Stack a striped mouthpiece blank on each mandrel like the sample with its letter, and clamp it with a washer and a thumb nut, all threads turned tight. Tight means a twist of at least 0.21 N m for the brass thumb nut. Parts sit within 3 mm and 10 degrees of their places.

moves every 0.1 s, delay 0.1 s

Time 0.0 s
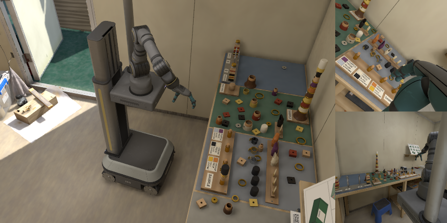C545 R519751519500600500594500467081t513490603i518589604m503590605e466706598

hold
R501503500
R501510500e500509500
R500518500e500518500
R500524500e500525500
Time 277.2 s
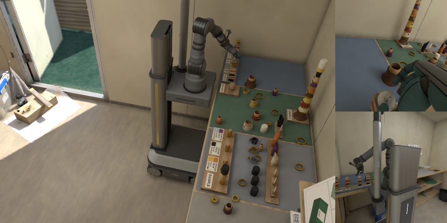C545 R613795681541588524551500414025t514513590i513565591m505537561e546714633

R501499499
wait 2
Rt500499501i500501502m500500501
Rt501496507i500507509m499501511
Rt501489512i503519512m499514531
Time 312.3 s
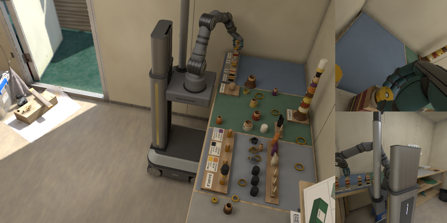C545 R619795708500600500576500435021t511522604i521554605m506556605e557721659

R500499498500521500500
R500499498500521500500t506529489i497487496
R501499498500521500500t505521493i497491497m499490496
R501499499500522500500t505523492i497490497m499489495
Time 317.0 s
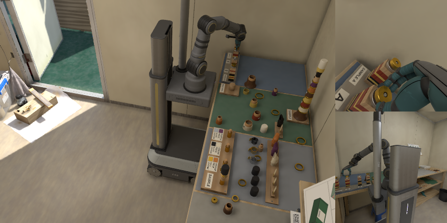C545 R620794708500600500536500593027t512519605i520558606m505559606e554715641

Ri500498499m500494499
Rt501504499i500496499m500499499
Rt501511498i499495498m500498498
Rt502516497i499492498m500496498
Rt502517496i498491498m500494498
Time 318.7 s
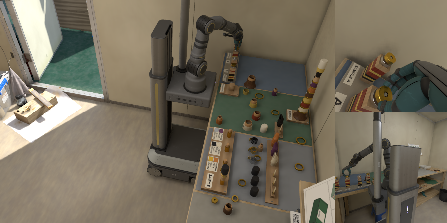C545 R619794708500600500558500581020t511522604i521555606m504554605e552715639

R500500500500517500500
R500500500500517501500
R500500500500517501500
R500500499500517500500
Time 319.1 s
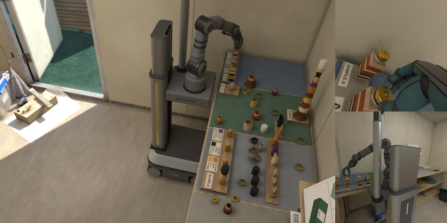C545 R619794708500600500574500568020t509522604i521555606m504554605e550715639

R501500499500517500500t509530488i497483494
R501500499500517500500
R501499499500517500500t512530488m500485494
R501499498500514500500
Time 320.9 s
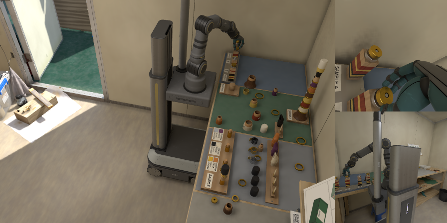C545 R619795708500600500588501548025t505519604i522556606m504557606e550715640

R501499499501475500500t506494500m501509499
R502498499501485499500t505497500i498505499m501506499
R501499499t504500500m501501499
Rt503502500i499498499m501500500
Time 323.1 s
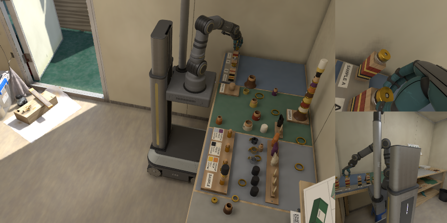C545 R619795708500600500574500567023t513520604i520554605m505556605e550715639

R501500498500517500500t502520494i498489496m500489496
R501500498500517500500t504521493i498488496m500488495
R501499498500517500500t505524492i498487496m500486495
R501499498500517500500t506526491i498486496m499485494
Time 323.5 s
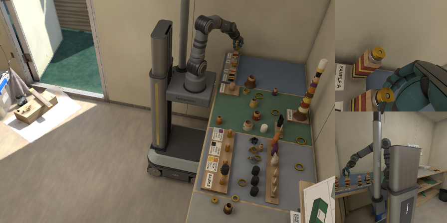C545 R619795708500600500586500551021t510521604i520553605m506556605e550715640

R501499498500517500500t507528490i497486495m498484493
R501499497500514500500t509528490
R501500497500511500500m499483493
R501500496500508500500
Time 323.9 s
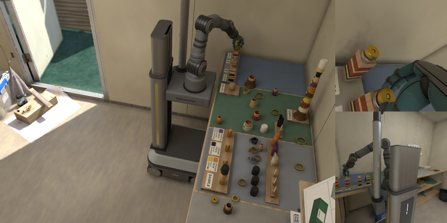C545 R619795709500600500594500533020t507522604i521551605m505556605e551715641

R501500496500507500500t511528489
R501500496500506501500
R501500496500507501500t512528489m497482492
R502500496500507501500
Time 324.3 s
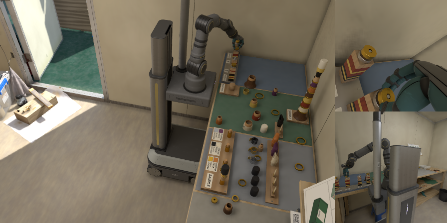C545 R619795709500600500597499526019t508522604i521551605m507557606e551715642

R502500496500507500500t513527489
R501499498500498500500
Rt514528488
hold
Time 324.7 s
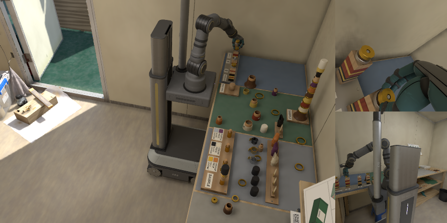C545 R619795709501600501598499522019t508521604i521550605m505557606e551715643

hold
hold
R502499495500497501500t507516496i498494498m500489496
R502499493499494501500t500502500i500499500m500499500
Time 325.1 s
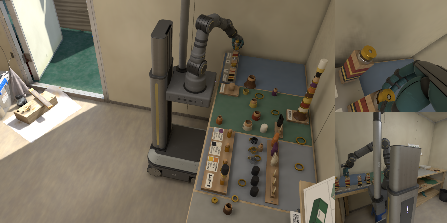C545 R619795709500600501597499525020t510521604i521550605m505557606e551715642

R502499493499494501500t499499500i500501500m500501500
Rt499499500i500501500m499501500
Rt499498499i499501499m500502499
Rt500498499i499500499
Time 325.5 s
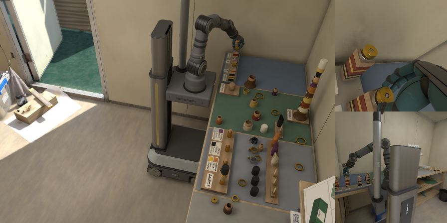C545 R619795708500600500595500532025t510519604i522554606m504559606e551715641

Rt501494500i499508499m500507500
Rt502496501i498510500m500505500
Ri499509500
Ri499503500
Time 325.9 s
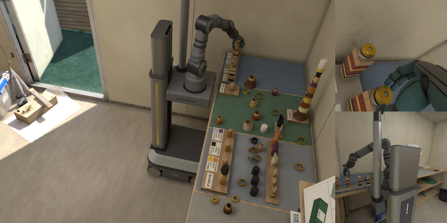C545 R619795707500600500595501532037t511515604i520563605m505564606e551715641

Rm501500500
R501500499i500498500
Rt501501500i500499500
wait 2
R500488498501500500500t500499500i500501500
R500475494
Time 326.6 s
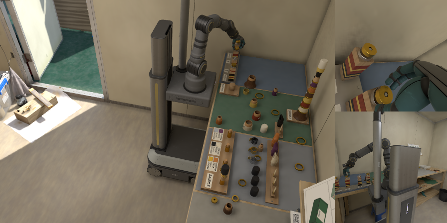C545 R619795707499600500595501532037t513515604i520564605m506564605e551715641

R499465481503500500500
R499465465504500501500
R499469446506500502500
R498475433508501503500
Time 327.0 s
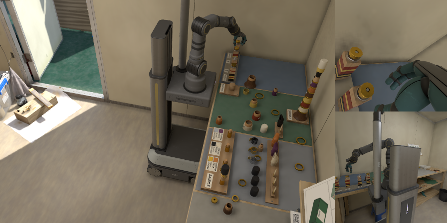C545 R619783700499600504595500532038t512514604i520565605m506564605e545714634

R497481426508501503500
R495485423508502503500e466516448
R494489422507502503500e468522450
R493492422507503503500e468526455
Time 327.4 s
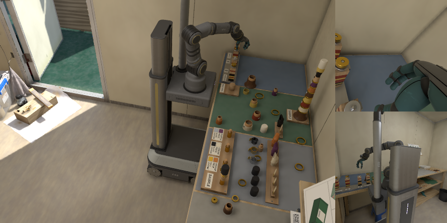C545 R617776673496599514595499530038t512514604i520565605m506564605e532717616

R492495422506504503500e467529463
R491496422505505503500e468529470
R490497422504505502500
R489498422504506502500
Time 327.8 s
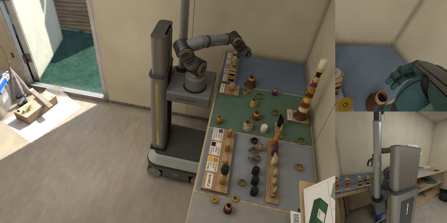C545 R614774645494597523597500525038t512514604i520565605m506564605e519728601

R487499422503507501500
R486500422502508501500e476523494
R485501423501509501500e480520496
R484502423501509501500e485517498
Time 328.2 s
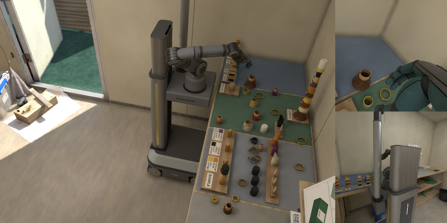C545 R609773618496596529599499517038t512514604i520565605m506564605e509738596

R483502423500510501500e488513500
R481502423500511501500e491510500
R480503424499512501500e493508499
R479504424498513501500e496506499
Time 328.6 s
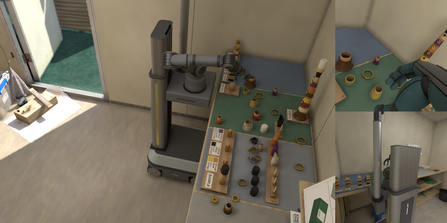C545 R602774590499595531600499505038t512514604i520565605m506564605e503744595

R478505425497514501500e498505498
R476505425497515502500e500504497
R475505426496516502500e502503495
R474506426496517502500
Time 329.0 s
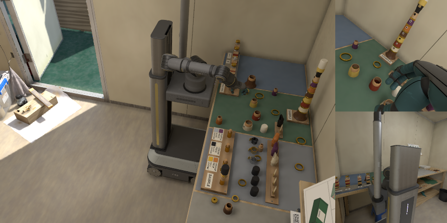C545 R594776564504596529599499488038t512514604i520565605m506564605e502746594

R473507427495517502500
R472507428494518502500
R471508429493519503500
R471508429493520503500
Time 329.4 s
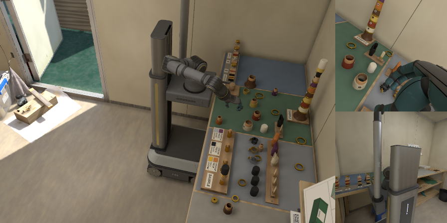C545 R583779537508597523595500468038t512514604i520565605m506564605e504747591

R470510430493521504500
R469511430493522504500
R468512431492523505500
R467513433492523506500
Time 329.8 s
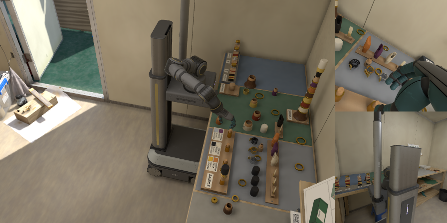C545 R572783512509599514583500445038t512514604i520565605m506564605e508749587

R467516435492523507500
R469519439492522507500
R476521452493518506500
R483520467495513505500
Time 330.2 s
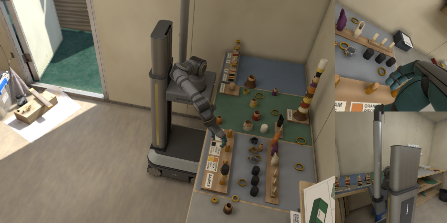C545 R560790489504600504565501424038t512514604i520565605m506564605e516752580

R491513482497508503500
R497505492498504502500
hold
hold
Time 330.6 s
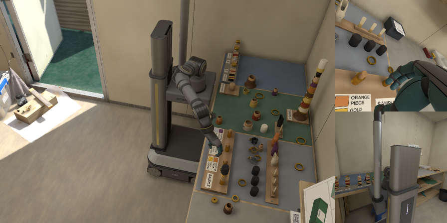C545 R556795483501600501558500419038t512514604i520565605m506564605e519755577

hold
hold
hold
R501499501
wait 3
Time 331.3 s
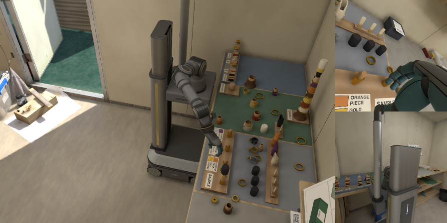C545 R556795483500600501558500418038t512514604i520565605m506564605e519755577

B497497500
B488488500
B478478501
B472472501
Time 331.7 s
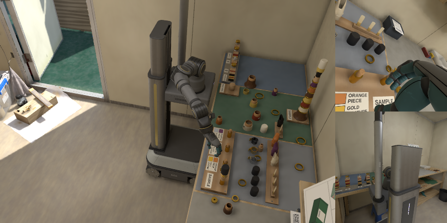C545 R553794481500600500558500418038t512514604i520565605m506564605e516754576

B474474501
B482483501
B493491500
B500486500
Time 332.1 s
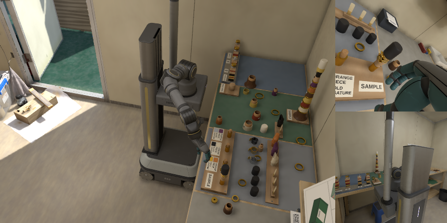C545 R541795473501600501558500419038t512514604i520565605m506564605e504755569

B502472500
B501457500
B500447500
B500443500
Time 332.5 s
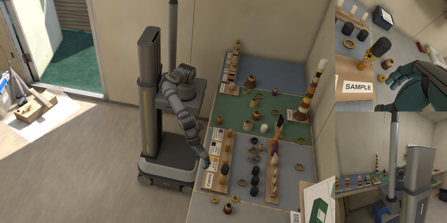C545 R539794461500600500558500419038t512514604i520565605m506564605e501754558

B500446500
B500455500
B500467500
B500483500
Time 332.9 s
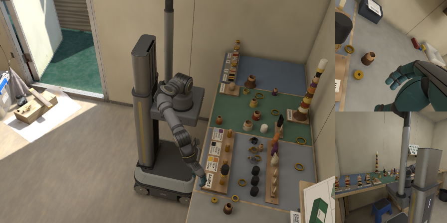C545 R533795440500600501558500419038t512514604i520565605m506564605e496755536

hold
hold
hold
hold
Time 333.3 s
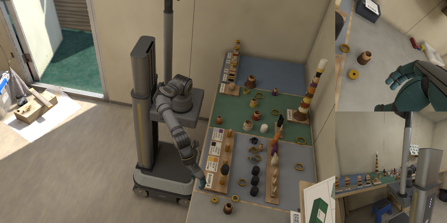C545 R533794438500600500558500419038t512514604i520565605m506564605e495754532

hold
hold
R508498498
R516499496
R529510493
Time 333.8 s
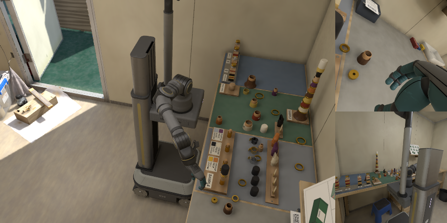C545 R533794437500600501558500419038t512514604i520565605m506564605e495755532

R538524491
R541539490
R538546491
R527544494499500500500
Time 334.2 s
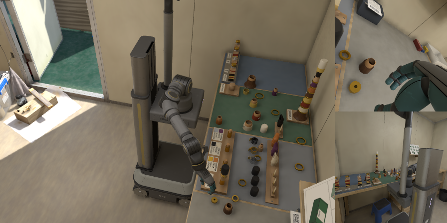C545 R545802434500600501558501419038t512514604i520565605m506564605e503759528

R515535497
R506521499
hold
hold
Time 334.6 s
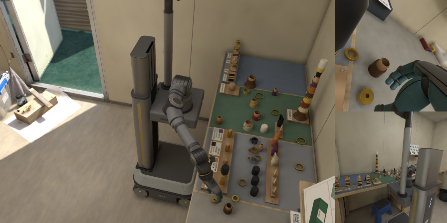C545 R552815432500600500558500419038t512514604i520565605m506564605e507764525

hold
R505511504
R509522506
R509527507
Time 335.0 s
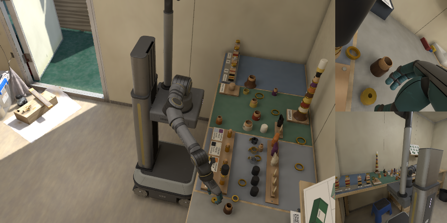C545 R553818433500600500558500419038t512514604i520565605m506564605e506765525

R506523505
R504515503
hold
R501503501
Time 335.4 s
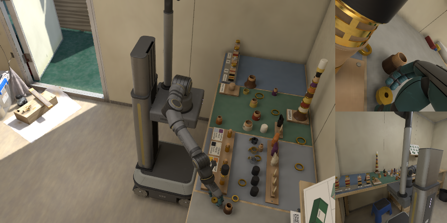C545 R555826435500600500558500419038t512514604i520565605m506564605e506767525

hold
R500500500t500505500i500495500m500495500
hold
Rt500505500i500495500m500494500
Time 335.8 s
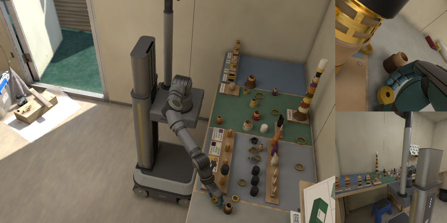C545 R555826435500600500558500419034t512516605i520562605m506562606e505767525

Rt500504500i500495500m500494500
Rt500504500i500496500m500494500
Rt500499500i500496500m500499500
Rt500499500i500495500
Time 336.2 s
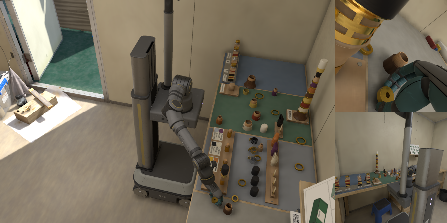C545 R555826435500600500558500419025t513519605i520557605m506557606e506767525

hold
Rt501506499i499500500m500496499
Rt501513498i499499499m500494498
Rt502517496i499496498m499492497
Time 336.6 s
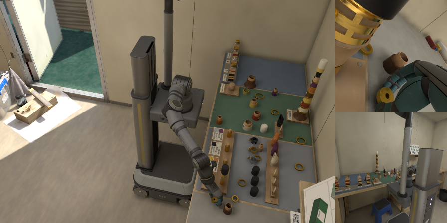C545 R555826435500600500558500419025t513518605i520555606m506556606e506767525

Rt501513497m499494498
Rt500509498
hold
hold
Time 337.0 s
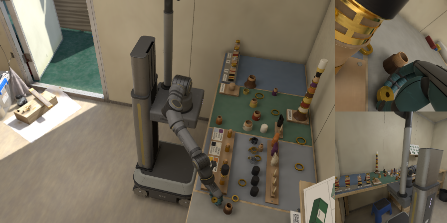C545 R555826435500600500558500419023t513520604i520556605m505556605e506767525

R501496501i500496499
R501492501
R501484500
R501476500
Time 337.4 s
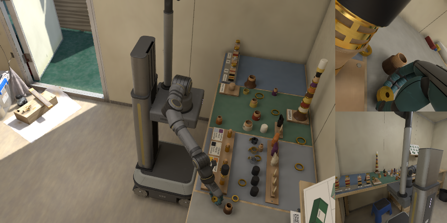C545 R555825435500600500558500419023t513520605i520556605m505555605e505767525

R501463500
R500453501
R500447500
R501446500t500512497i499495499
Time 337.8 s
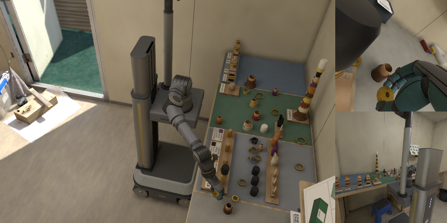C545 R555811435500600500558500419023t513520605i520555605m505555605e506762526

R501446500t500513497i499494499m500493498
R501447502
R505453509m500493497
R510461519i499494498
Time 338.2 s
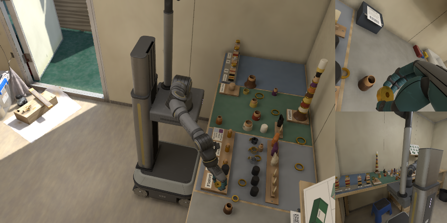C545 R555792435500600500558500419023t512520604i520555605m505555606e510756527

R519470537t501513497
R526477552
R530484565500499500500
R532489570
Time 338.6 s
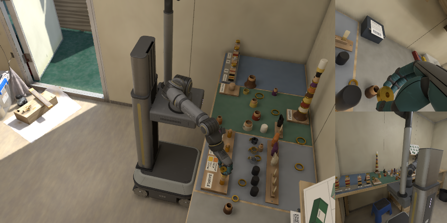C545 R563781449500600499558499419022t512520604i520555605m505555605e506745534

R532493572501498500500
R531495573501498500500
R530497573501497500500
R529498574501497500500
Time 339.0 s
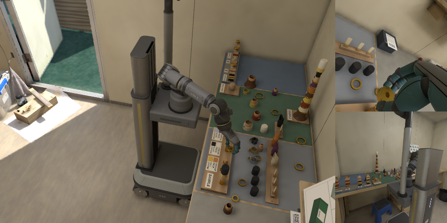C545 R574778475500600499560499420022t512520604i520555605m505555605e501731548

R528499574501496500500
R527500574501496500500e501482537
R527500574501496500500e498488530
R526500574501495500500e495494523
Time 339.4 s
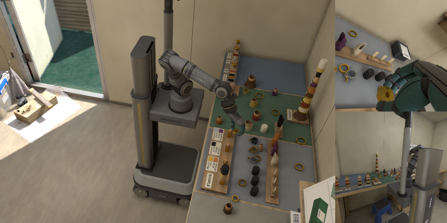C545 R584778502500600499563500423022t512520604i520555605m505555605e502721564

R525500575501494500500e493497517
R523500575501494500500e494499512
R522500576501494500500e496499508
R522500576500493500500e499499505
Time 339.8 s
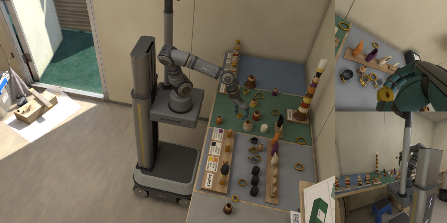C545 R593778529499600500568500427022t512520604i520555605m505555605e500719571

R521500576500492499500e503498504
R520501576501491499500e508496504
R518501576501491499500e512495505
R518502577501491500500e517494506
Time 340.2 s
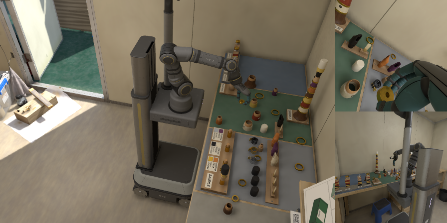C545 R600779557499600499575500434022t512520604i520555605m505555605e501718573

R517502578501490500500
R516503578501489500500
R514502577501489499500
R513503577501488499500
